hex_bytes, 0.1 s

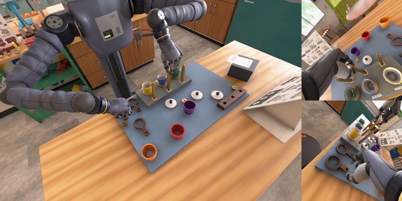R -184 538 360, 2 100 1, 82 -2 58, 21, tips 15 21 124, 15 72 125, 6 44 74, -10 41 66, -22 38 60. L 43 425 505, 0 100 0, -57 0 82, 0, tips 15 -37 124, 17 -57 125, 7 -45 63, -10 -43 56, -22 -41 51. Base. Camera 589, -8 78 62, 99 10 0

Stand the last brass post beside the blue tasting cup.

800800800800800800C698008008008008008008008008008008008008008008007FA7FD8088008007DAFFF800800800800800800800800800800800800800800800800800800
